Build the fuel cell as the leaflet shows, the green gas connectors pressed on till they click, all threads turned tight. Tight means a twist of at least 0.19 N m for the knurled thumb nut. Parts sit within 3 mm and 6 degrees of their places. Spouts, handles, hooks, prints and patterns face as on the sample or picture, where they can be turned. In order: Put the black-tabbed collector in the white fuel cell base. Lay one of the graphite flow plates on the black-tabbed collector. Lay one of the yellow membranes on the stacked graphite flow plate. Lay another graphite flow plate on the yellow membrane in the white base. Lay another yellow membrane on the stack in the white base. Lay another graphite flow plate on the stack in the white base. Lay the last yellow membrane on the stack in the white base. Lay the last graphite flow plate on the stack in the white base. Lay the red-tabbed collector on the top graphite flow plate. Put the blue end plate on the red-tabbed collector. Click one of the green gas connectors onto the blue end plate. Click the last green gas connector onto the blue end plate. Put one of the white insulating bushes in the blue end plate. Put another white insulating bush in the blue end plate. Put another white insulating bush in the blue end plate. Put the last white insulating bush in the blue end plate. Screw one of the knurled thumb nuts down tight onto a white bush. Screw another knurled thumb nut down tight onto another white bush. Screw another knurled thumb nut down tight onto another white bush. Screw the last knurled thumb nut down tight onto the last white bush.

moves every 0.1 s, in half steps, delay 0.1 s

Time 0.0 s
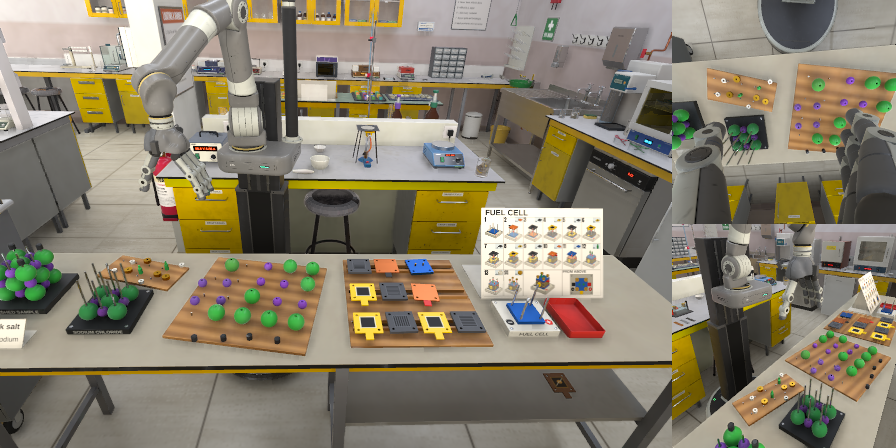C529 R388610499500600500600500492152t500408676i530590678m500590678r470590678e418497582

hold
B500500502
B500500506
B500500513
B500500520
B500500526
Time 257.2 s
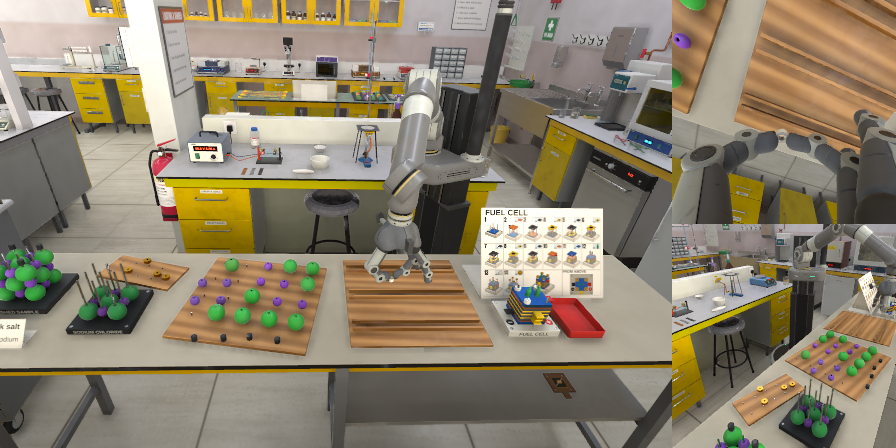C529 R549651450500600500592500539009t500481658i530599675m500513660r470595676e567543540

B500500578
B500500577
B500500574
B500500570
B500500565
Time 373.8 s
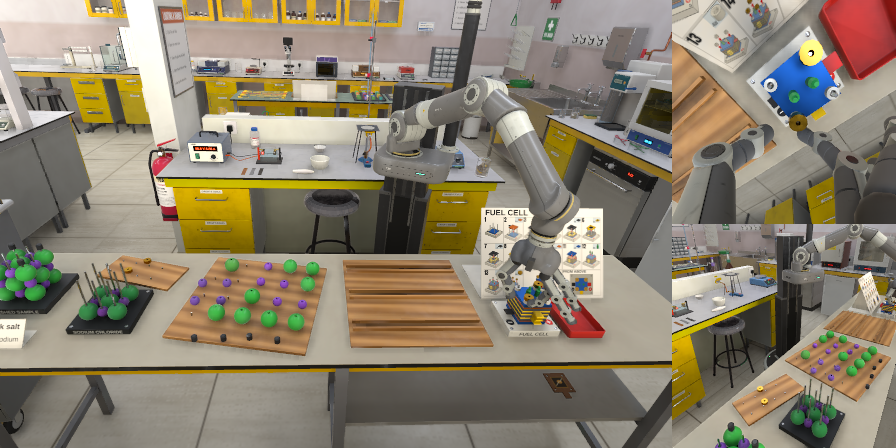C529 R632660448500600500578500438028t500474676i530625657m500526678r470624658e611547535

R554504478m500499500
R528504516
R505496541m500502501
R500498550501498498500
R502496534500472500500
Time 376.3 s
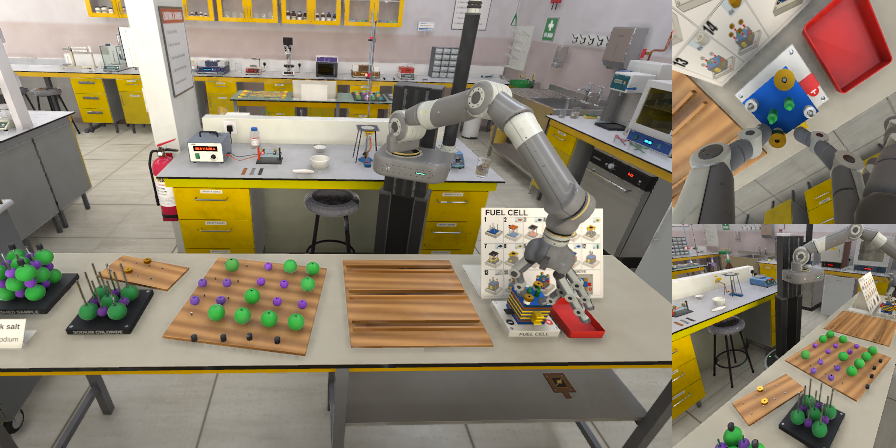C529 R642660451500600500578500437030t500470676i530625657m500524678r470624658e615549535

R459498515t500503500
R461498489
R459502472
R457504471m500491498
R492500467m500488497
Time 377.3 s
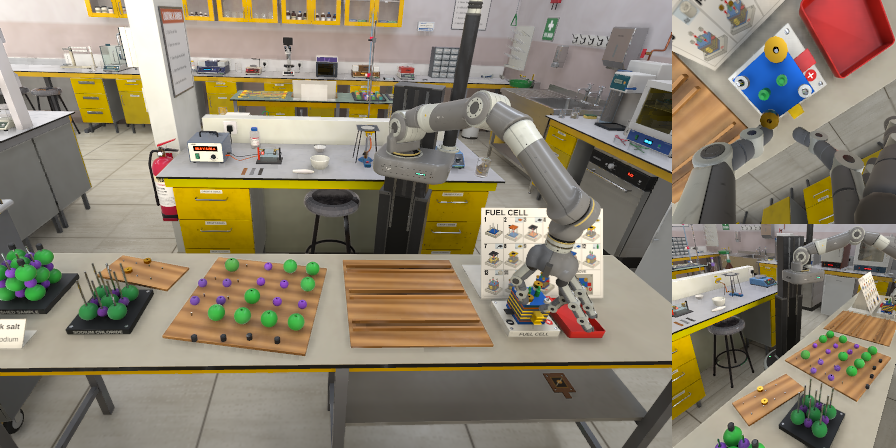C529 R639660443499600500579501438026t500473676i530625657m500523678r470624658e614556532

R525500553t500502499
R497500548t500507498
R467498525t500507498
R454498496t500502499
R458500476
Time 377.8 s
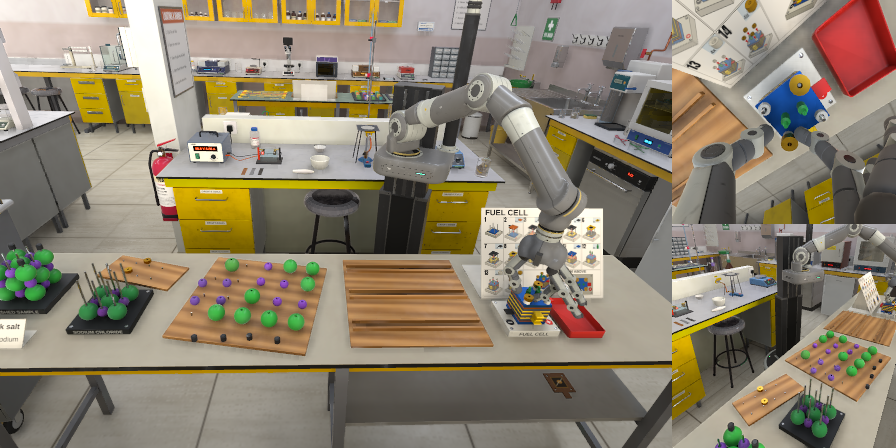C529 R639660454500600500579500438029t500475676i530625657m500527679r470624658e614545538

R454502471t500499500m500494498
R479502467m500489498
R525500456500502500500m500488497
R558500458m500495499
R546502492m500501500
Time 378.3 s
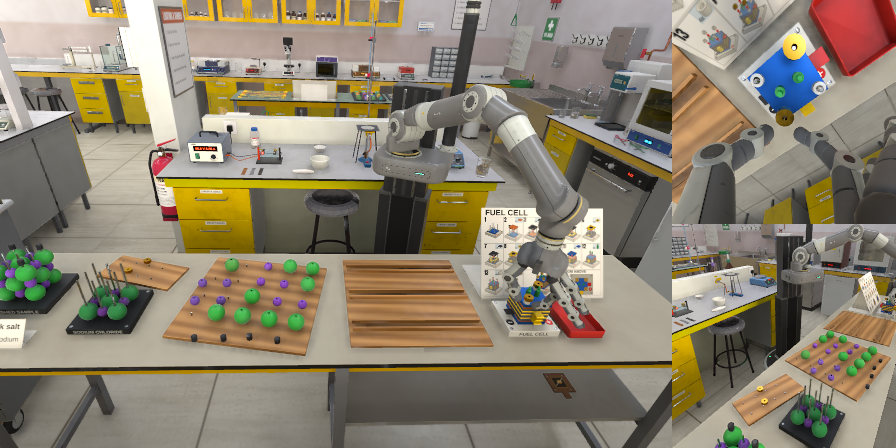C529 R637660444500600500578500438025t500474675i530625657m500522678r470624658e611552532

R521500525
R524498548t500502500
R528500556e520458530
R509498552501500498500t500506499e511454528
R473498533
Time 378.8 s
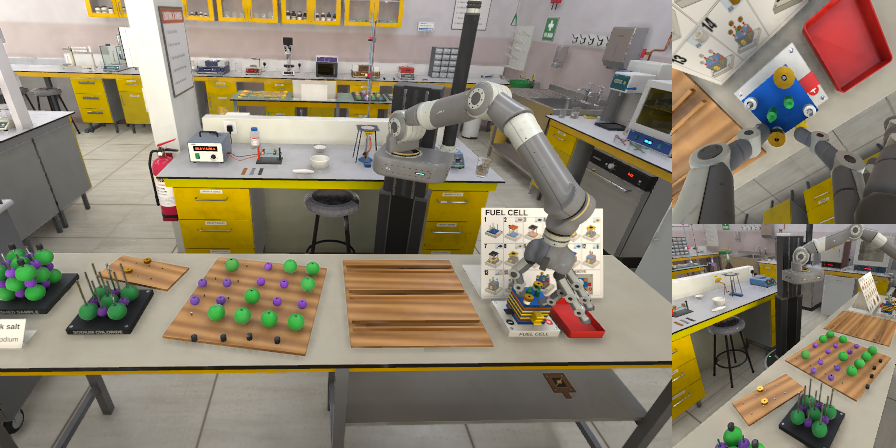C529 R643660451500600500579500438030t500470677i530625657m500524678r470624658e615550535

R452500502
R454500478t500501500
R456502472m500495499
R470502473t500499500m500490498
R513498462m500488498
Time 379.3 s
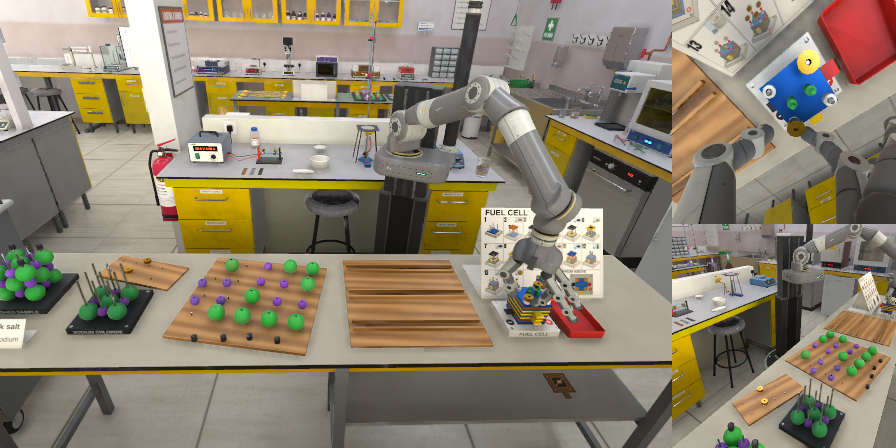C529 R633661449500600500579500438033t500474676i530625657m500531679r470624658e612546535

R554498453
R553504479m500499500
R527502517m500502500
R521496543
R530500554t500502500
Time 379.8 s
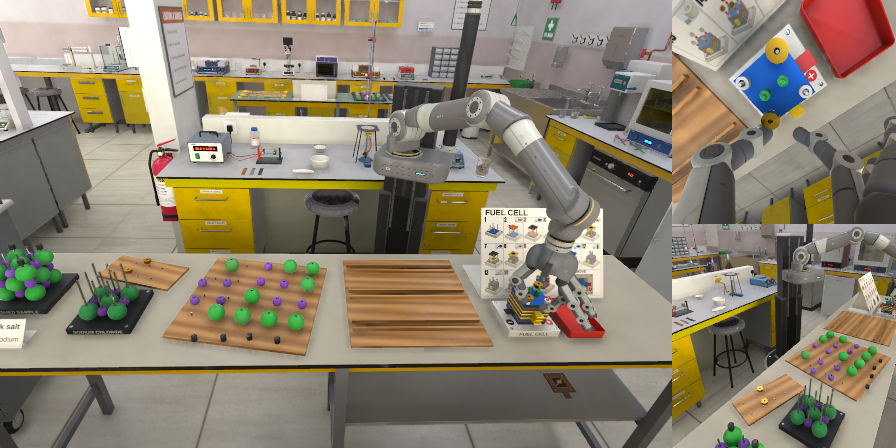C529 R639660444499600500579501438027t500472676i530625657m500523678r470624658e614555532

R516500552t500504499
R485498541t500508498
R456498512
R453498486t500501500
R457500474
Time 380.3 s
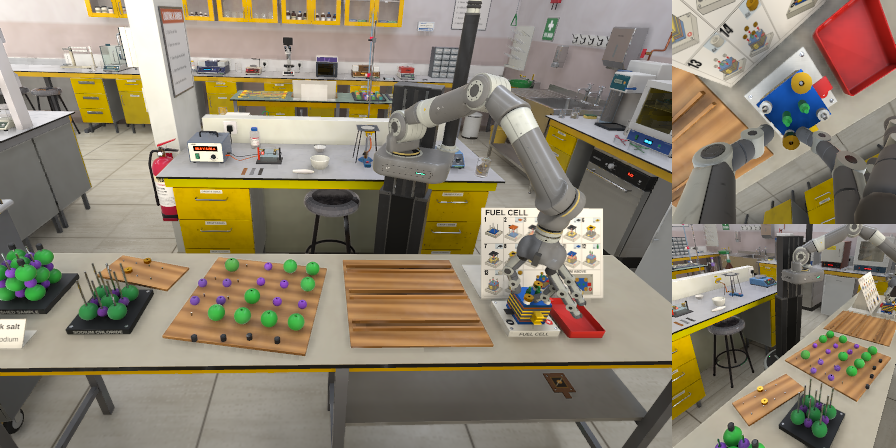C529 R638660453501600500579500438031t500475676i530625657m500529679r470624658e614545537

R459502472m500492498
R496500465m500489498
R546498452m500490498
R557502470m500498500
R536504509m500501500
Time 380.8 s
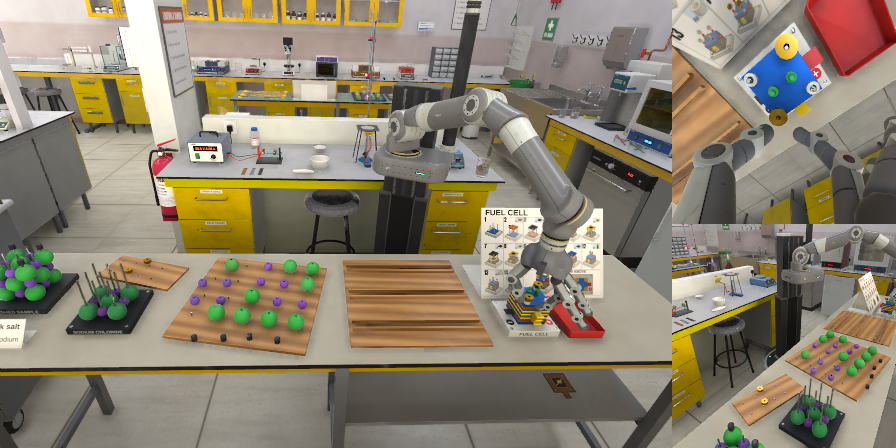C529 R639660443500600500578500438024t500474676i530625657m500522678r470624658e612554531

R518498536e521470523
R528498550
R524500555
R496500546t500507498
R462500521t500506498
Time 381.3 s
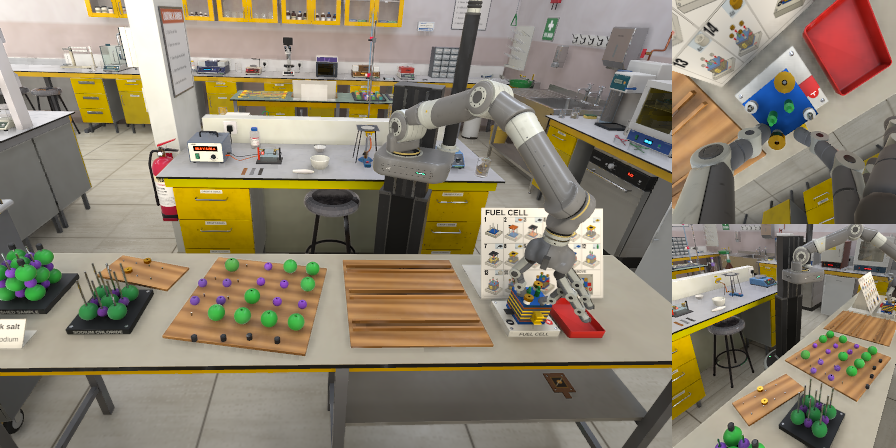C529 R643661452500600500579500438029t500471677i530625657m500523678r470624658e616549536

R453498493t500502499
R458498476
R454502471
R482502467m500489498
R532500457m500489498
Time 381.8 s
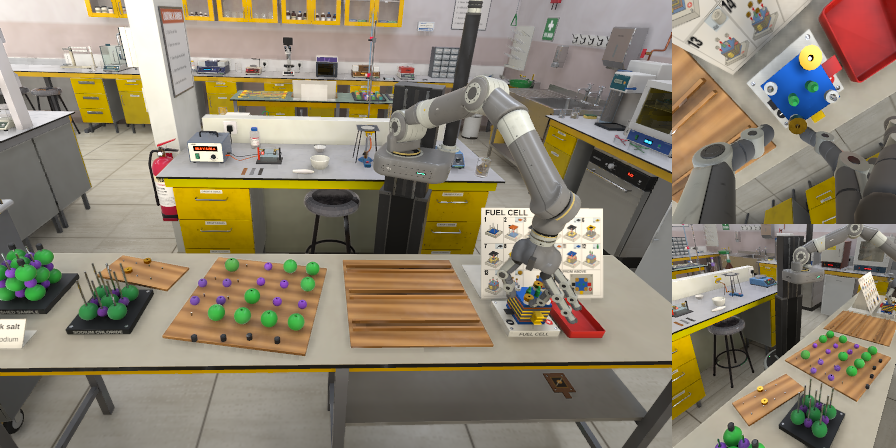C529 R632661449500600500578500438031t500474675i530625657m500528679r470624658e611546535

R560500462m500496499
R544502498m500501500
R513498527
R502498544
R502500544
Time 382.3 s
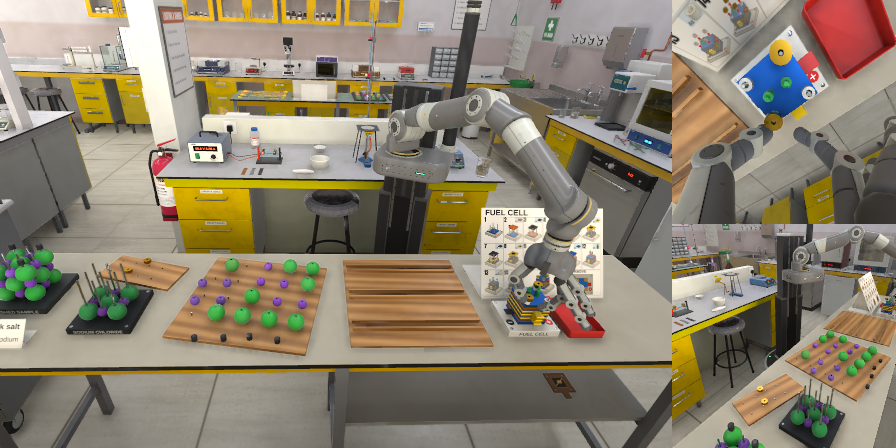C529 R639661445499600500579501438028t500472676i530625657m500523678r470624658e614554532

R504500525
Rt500503500
R496500499
R494498498t500501500
R503498500
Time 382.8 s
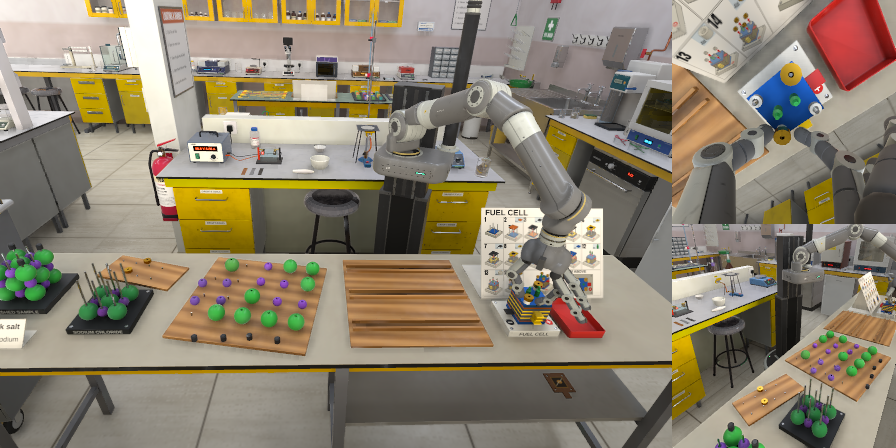C529 R640661450500600500578500438026t500474676i530625657m500524678r470624658e614549535

R522498501
R523498509
R498498523
R469500525t500504499
R457498501t500501500
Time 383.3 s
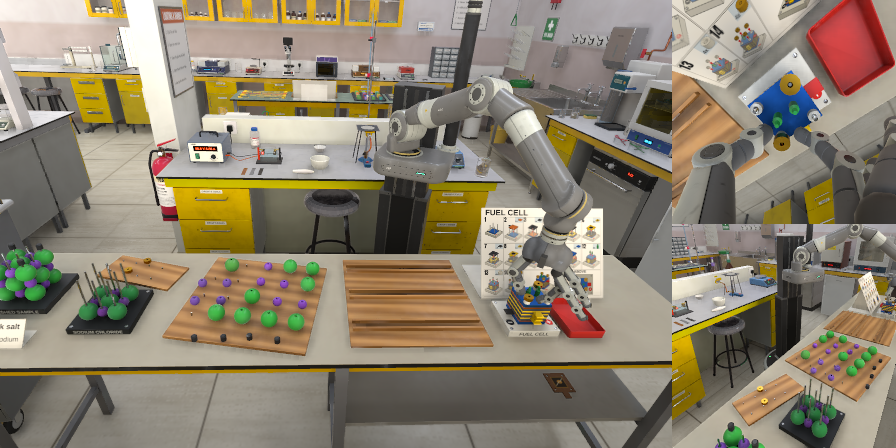C529 R641660453500600500578500438027t500473676i530625657m500524678r470624658e615547537

R460498480
R456502472m500494499
R473502470m500489498
R517500460m500487497
R556500454m500494499
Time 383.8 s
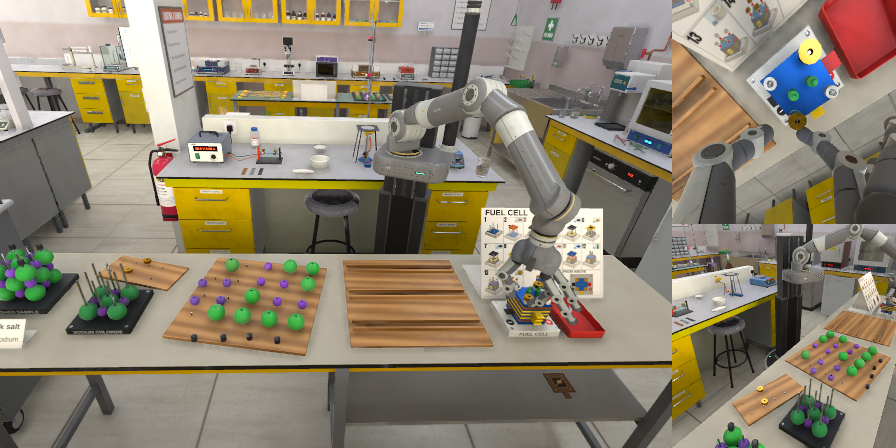C529 R633660447500600500578500438028t500474676i530625657m500525678r470624658e610547534

R549504484m500499500
R525502521m500502501e520488517
R522496544e521466525
R531500553m500502500
R513500550t500505499
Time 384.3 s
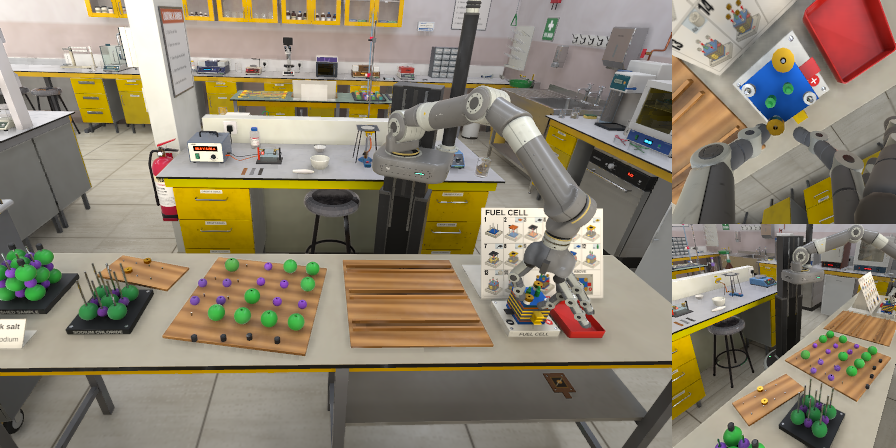C529 R640660447499600500579501438032t500468677i530625657m500523678r470624658e615553533

R479498539t500508498
R454498511
R453498483t500501499
R459502472
R461502471t500499500m500491498
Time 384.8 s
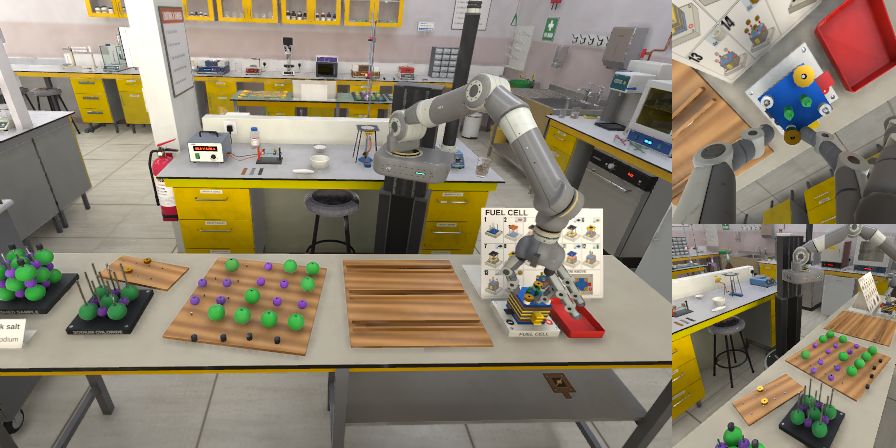C529 R636660451500600500579500439035t500475676i530625657m500533680r470624658e613545537

R499500464500502500500m500488498
R548498451m500490498
R557502473m500498500
R533504512m500502500
R519498539
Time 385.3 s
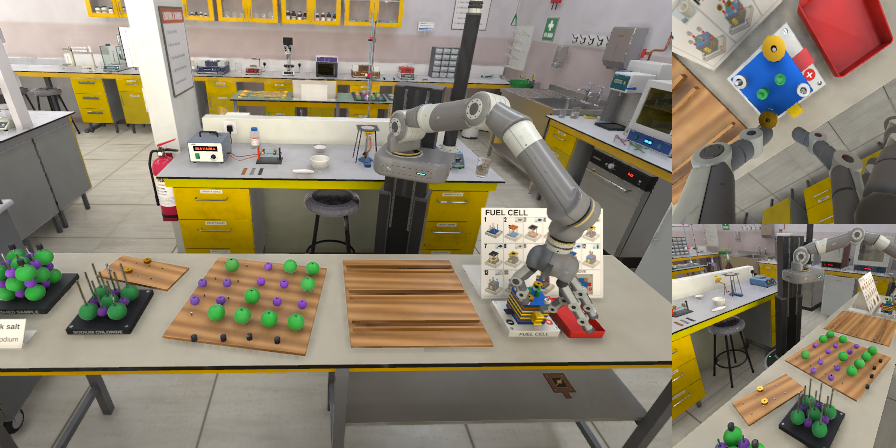C529 R640661442499600500578501438026t500472676i530625657m500521678r470624658e613556531

R529500551t500502500
R522500551501500498500
R490498544t500507498
R460498520t500506499
R454498491t500502499
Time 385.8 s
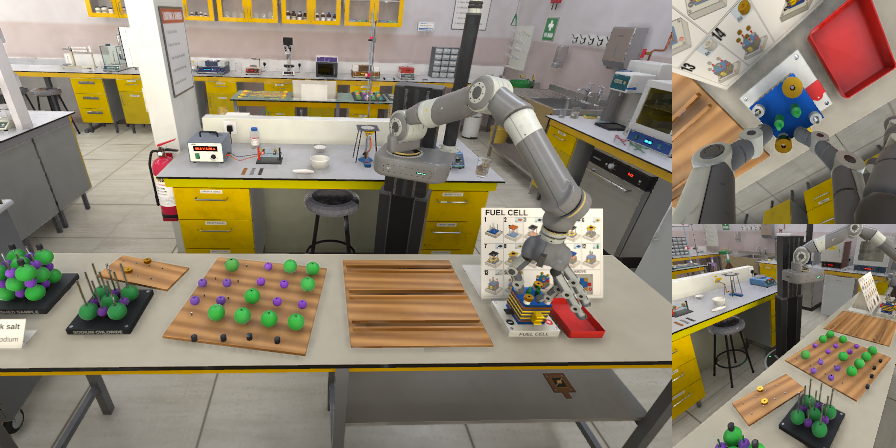C529 R640660454500600500579500438027t500473676i530625657m500524678r470624658e615546537

R459500475e487510488
R455502470t500499500m500493499
R486502465m500489498
R536500455m500489498
R559502464m500497499
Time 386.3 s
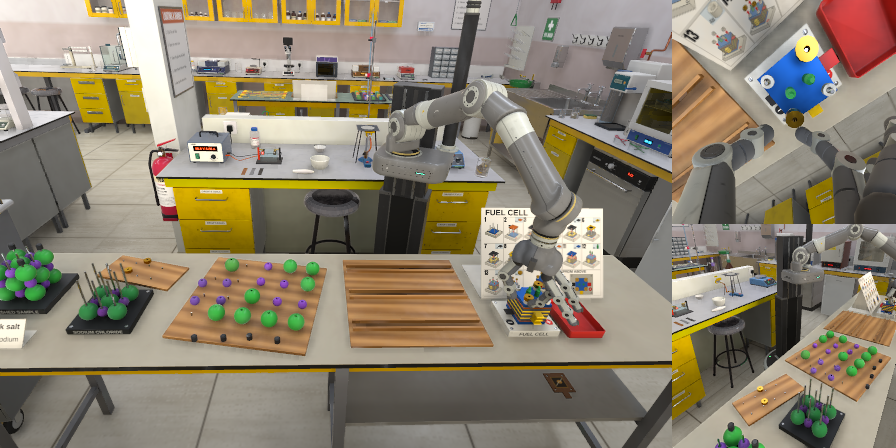C529 R634660446500600500578500438027t500474675i530625657m500524678r470624658e611549534

R540502500m500501500
R519498531
R526498549t500502500
R527500555t500503500
R502500548t500507499
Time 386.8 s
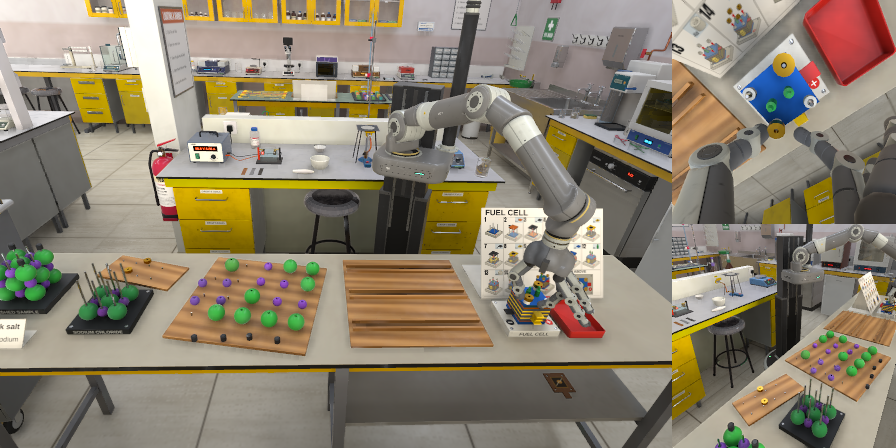C529 R641661449500600500578500438032t500468677i530625657m500524678r470624658e615552534

R467498528t500508498
R452498497t500503499
R457498478t500500499
R456502472t500499500m500494499
R475502469m500490498
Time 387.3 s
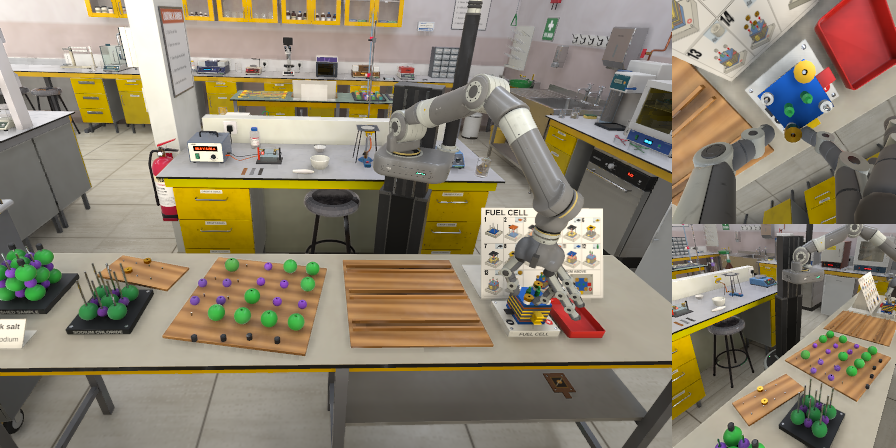C529 R635660451500600500579500438034t500475675i530625657m500533680r470624658e612545536

R521500458m500488497
R556500457m500495499
R548504488m500499500
R523500522m500502501
R524496545
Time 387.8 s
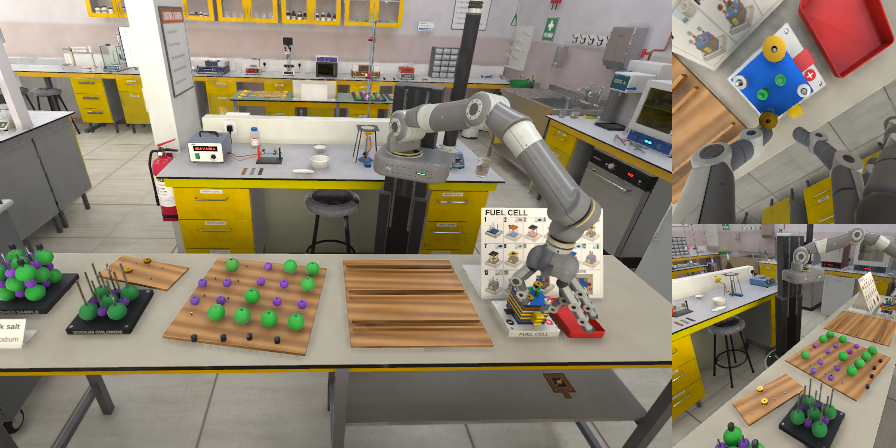C529 R640661443499600500579501438027t500472676i530625657m500522678r470624658e613556531

R528500553
R512500551t500505499m500501500e512454531
R478498536t500508499
R455498507t500504500
R453498480t500501500
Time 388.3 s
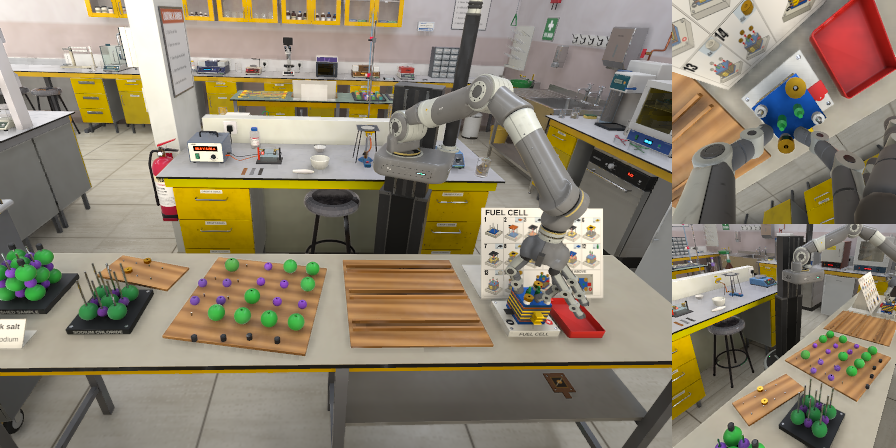C529 R639660454500600500579500438027t500474676i530625657m500524678r470624658e615545538

R456502472
R466502472t500499500m500491498
R509500464m500488497
R553500452m500493498
R555504476m500499500
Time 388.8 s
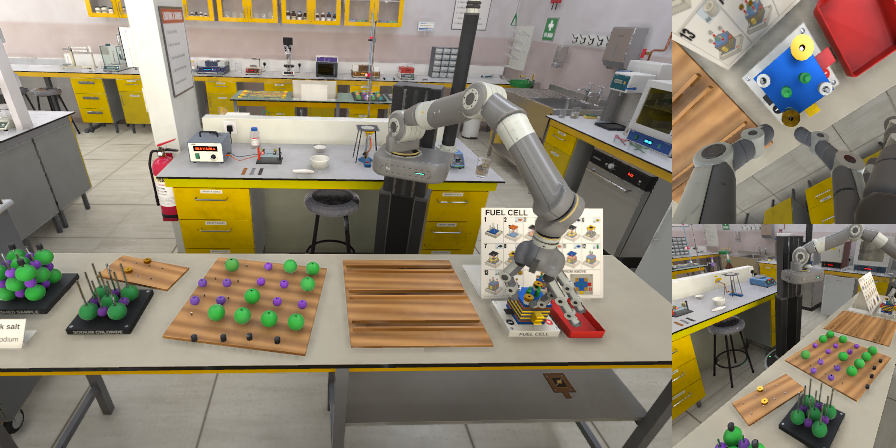C529 R636660445500600500578500438025t500474676i530625657m500523678r470624658e611550533

R527502515m500502501
R505496541
R499498549500498497500
R502498534500472500500t500502499
R500498513500440500500t500503499
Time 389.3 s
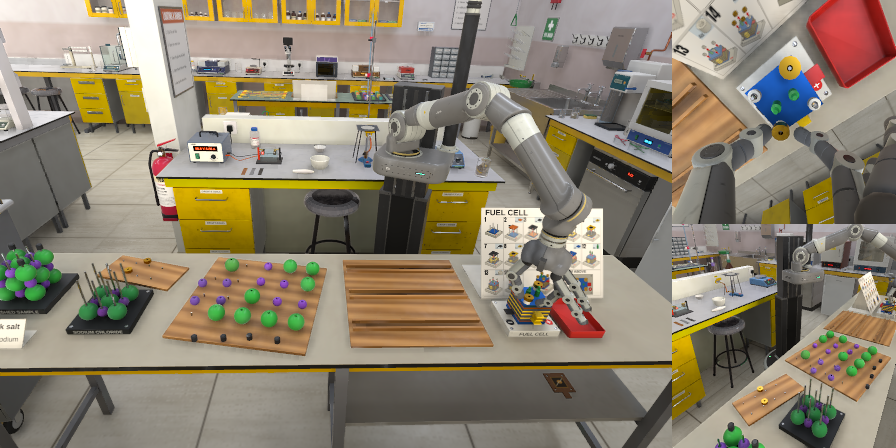C529 R640660449500600500581500441028t500472676i530625657m500524678r470624658e614550534

R494498501500424500500
R493498500500420500500
R497500500500420500500e483498493
R500500500500422500500t500501500
R500500500500448500500t500499500
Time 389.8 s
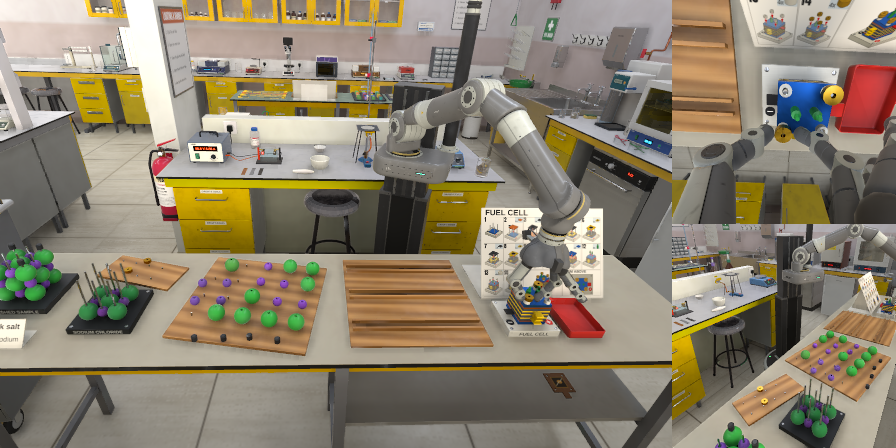C529 R639660450500600499599500512026t500474676i530625657m500524678r470624658e609547534

hold
hold
Rt500502500m500497500
Rt500505500m500495500
Rm500494500
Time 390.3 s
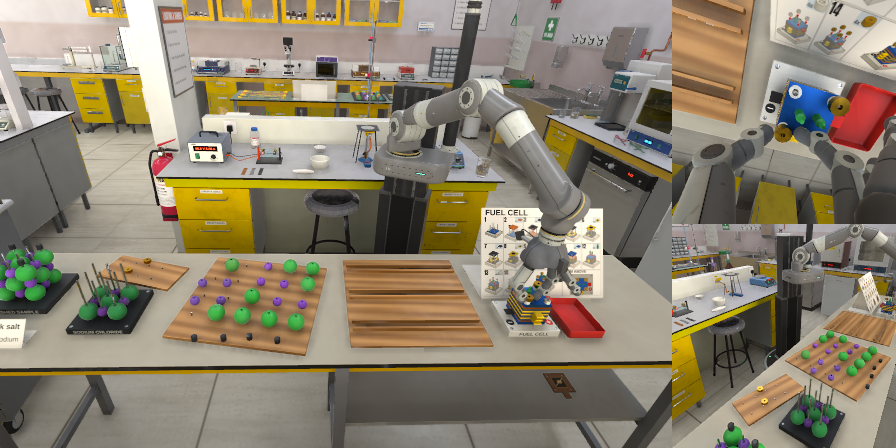C529 R639660450500600500596500527025t500474676i530625657m500523678r470624658e607547533

Rt500500501m500494500
Rt500504498i500499502m500492497
Rt500511496i500495504m500483493r500497503
R497500500502502501500t500517493i500493506m500475488r500493506
R497500500500532500500t500517493i500492506r500490508
R500500500500570500500t500517494i500492506m500475489r500491507
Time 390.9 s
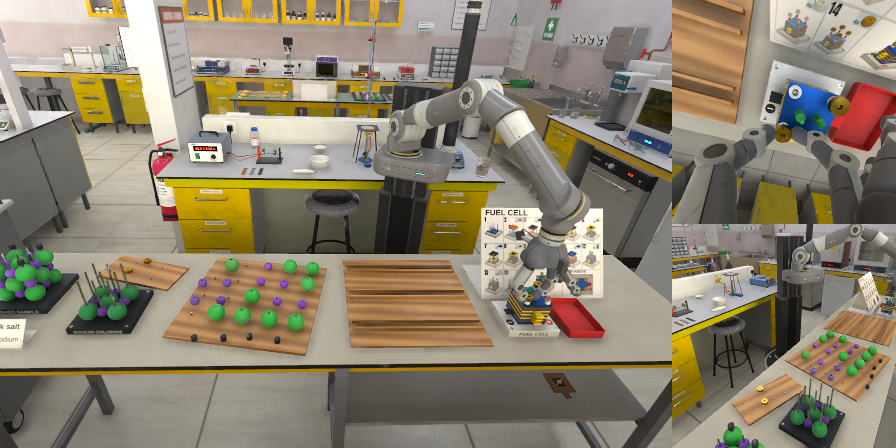C529 R639660450500600500597500526019t500477676i530621660m500519678r470621660e607547533

R499498502500590500500t500517494i500492506r500492506
R500498500500594500500i500492505r500492505
R500500500500594500500i500492505r500492505
R499500502500596500500i500492505r500494504e530506513
R499498502500596500500i500492505r500493504
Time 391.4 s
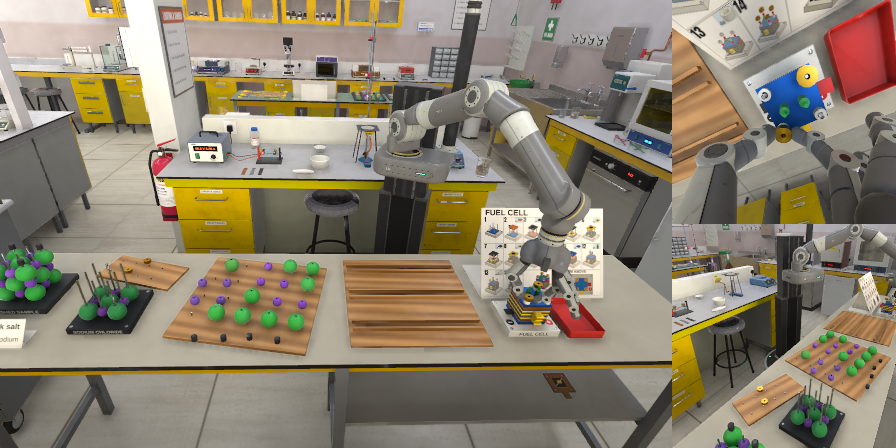C529 R639660450500600500585500448017t500478675i530609668m500519678r470608670e612548535

R499498502500592500500i500492504
R499500502500562500500i500492504r500497502
Ri500493504r500497501
R499498502500504500500
hold
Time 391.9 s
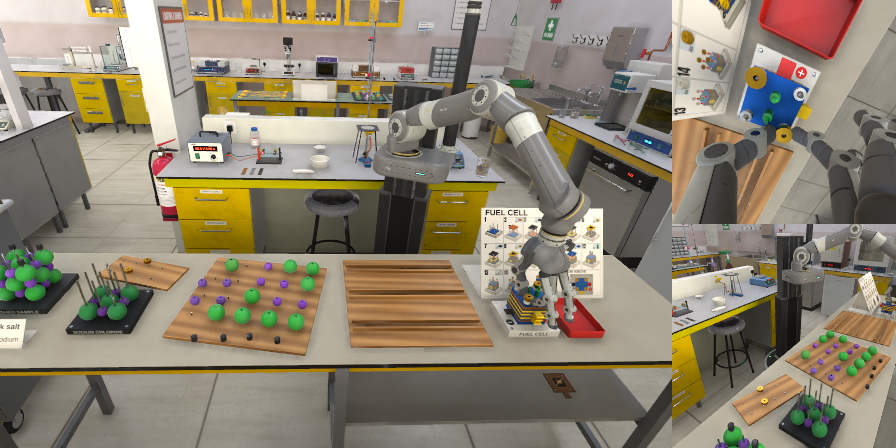C529 R639660450500600500537500407017t500478675i530598675m500519678r470601674e618549537

Rt500513495m500478491r500498501
Rt500506498i500500499m500491497r500500501
R499498502500498500500t500499500i500501499m500501500r500501500
R499498502500466500500t500498500m500501500
R500498500500424500500t500497500m500502500
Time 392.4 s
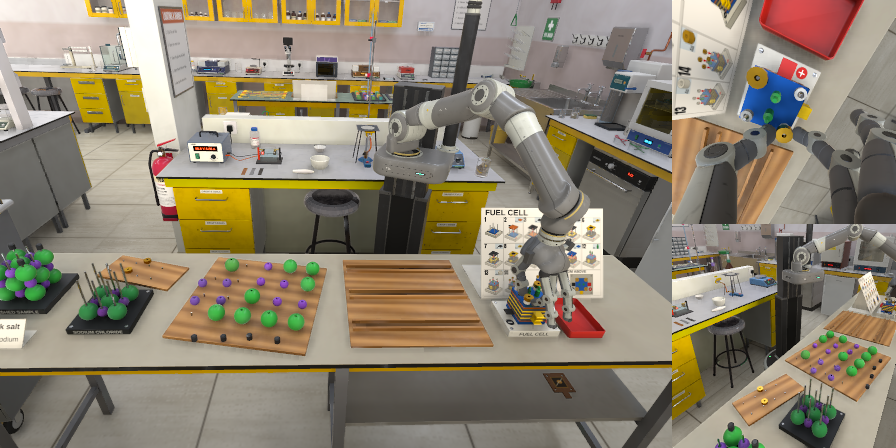C529 R639660450500600500541500409020t500477675i530595676m500521678r470599675e618549537

R500498500500404500500t500496500m500502500
R500498500500402500500m500502499
R500500500500400500500t500498500i500502499r500502499
R500500500500402500500i500514493m500502500r500513492e483498493
R498500499499436502500i500517491r500518488
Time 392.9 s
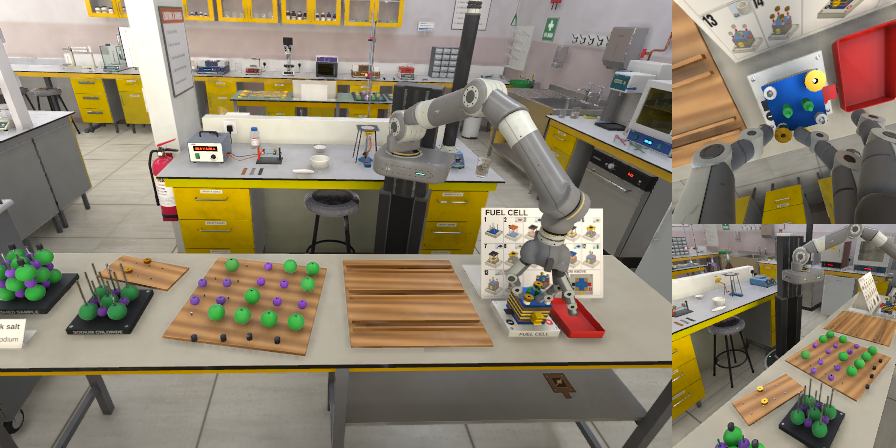C529 R639660450500600500598500478027t500473676i530597675m500524678r470601674e610547534

R500500500499476502500i500516490r500518487
Ri500515489r500513490
Ri500512490r500508493
Rt500502500i500510492m500497500r500506495
Rt500504500m500495500
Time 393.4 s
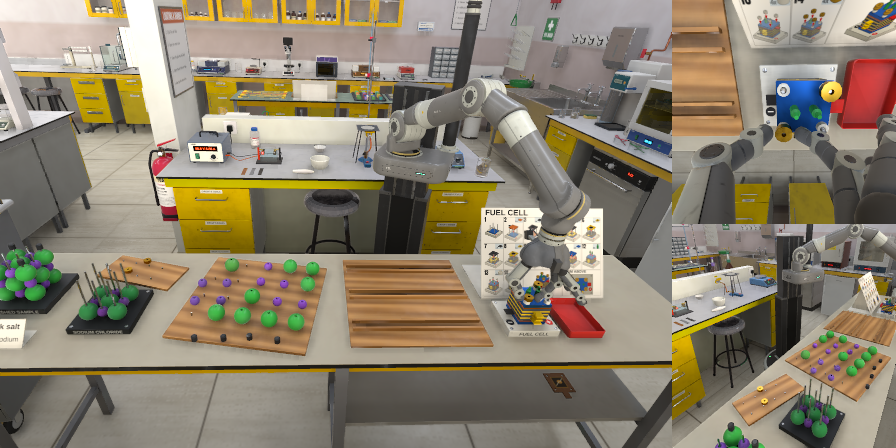C529 R639660450500600500600500498028t500473676i530621660m500525678r470622659e610547534

Rm500495500
Rt500504500m500495500
Rt500499500m500499499
Rt500510496i500497503m500483493r500497503
Rt500522490i500493506m500465482r500493506
Rt500534483i500493506m500451469r500493506
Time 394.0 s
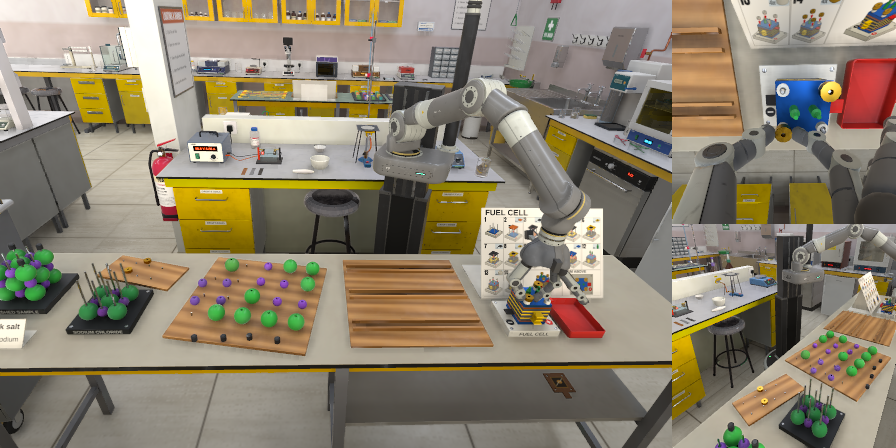C529 R639660450500600500600500497019t500477675i530624658m500519677r470624657e610547534

R499500502500502500500i500492506r500493506
R499500502500516500500i500492506m500453470r500492506
R500498500500534500500i500492506r500492506
R500498500500544500500i500492505r500492506
R499498502500546500500i500492505r500492505
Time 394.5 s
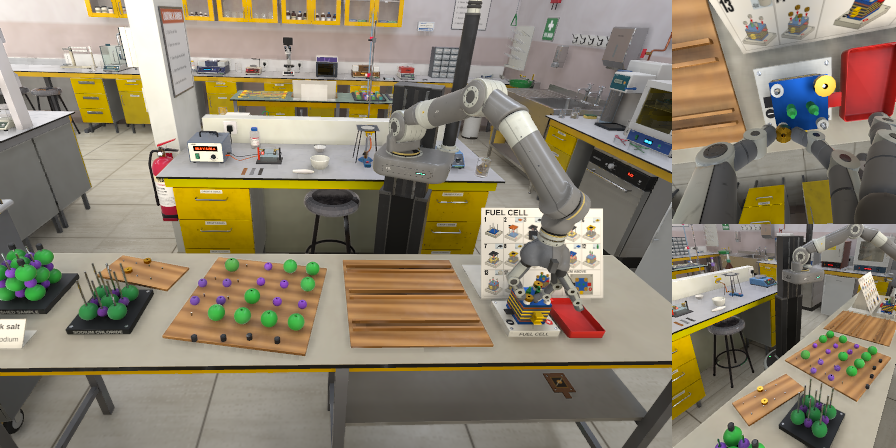C529 R639660450500600500598500480016t500478675i530612667m500518677r470612667e611548534

R499498502500530500500i500492505
R499498502500512500500i500492505r500497502
Ri500492504r500496502
hold
R499498502500502500500
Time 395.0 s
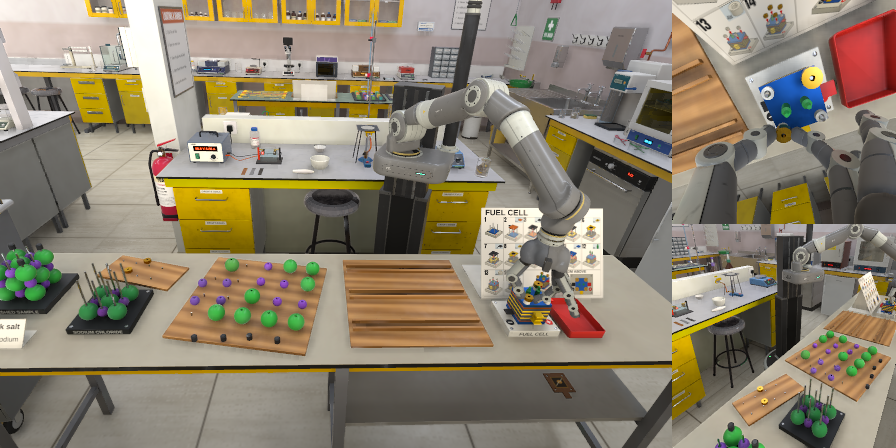C529 R639660450500600500593500463016t500478675i530599674m500518677r470604672e612548535

R499498502500516500500i500496501r500497502
R500498500500534500500r500496502
R500498500500542500500
R499498502500542500500r500499500
R499498502500528500500r500499500
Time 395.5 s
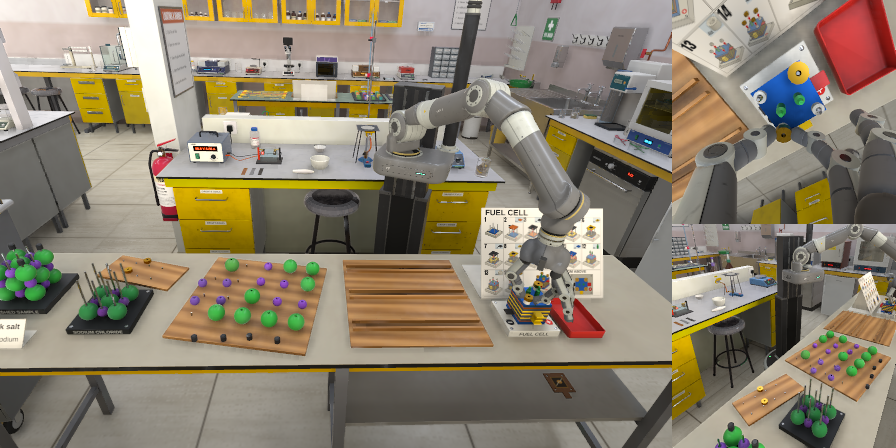C529 R639660450500600500581500442017t500478675i530594676m500518677r470598675e613548535

R498498499
Rr500497501
hold
R495498496499502502500
R495498496499512502500
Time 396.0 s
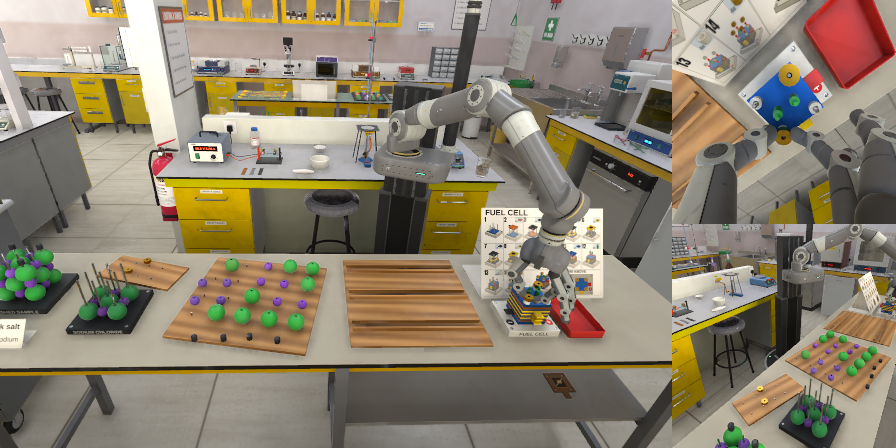C529 R640660450501600500576500434016t500479675i530594676m500518677r470596676e614548536

R495498496500522500500
R495498496500518500500
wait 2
Rt500527487m500459476r500499500
R494494495t500512496m500481493
R494484495t500499500m500500501r500501500
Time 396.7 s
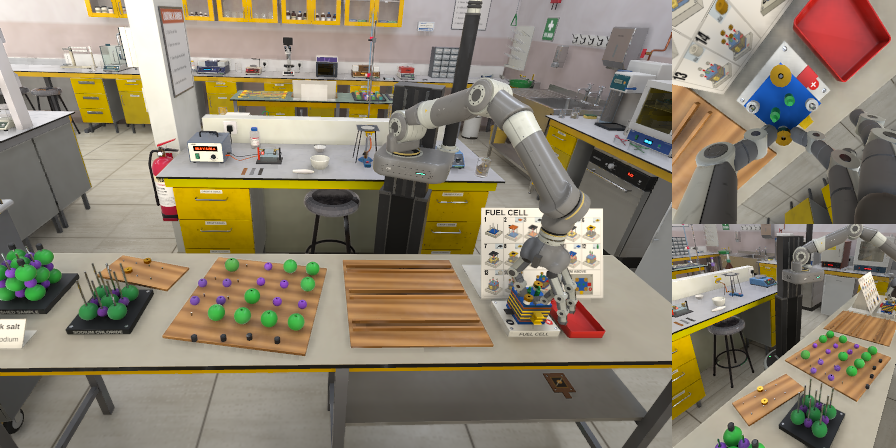C529 R640660451501600500567499426015t500479674i530594676m500518677r470595676e615548536

R494470495t500498500m500501500r500501500
R494458495t500497500m500502499
R497458500t500495500i500502499m500504499r500501499
R502476501i500514493m500507500r500515492
R504492501502500501500t500496501i500517491r500519489
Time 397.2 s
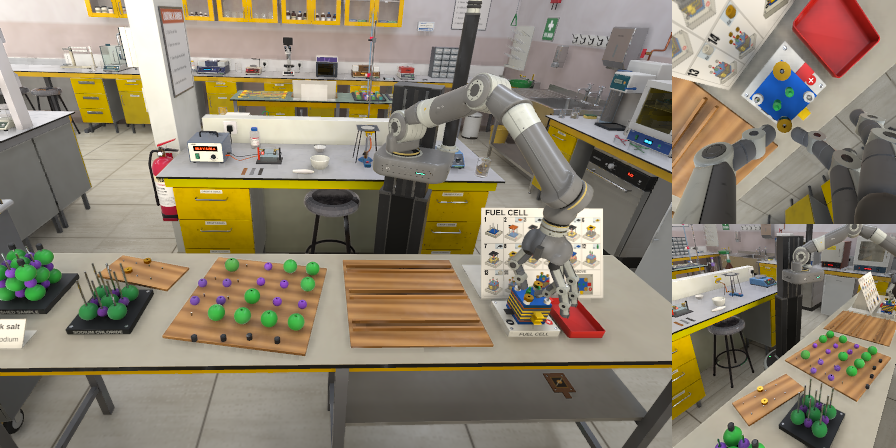C529 R639653450501600499567499426021t500476675i530595676m500521677r470596676e614544538

Rt500497501i500521488m500504501r500519488
Ri500515490r500515489
Rt500498500i500513490r500511491
R497500500
Rt500499500r500504497
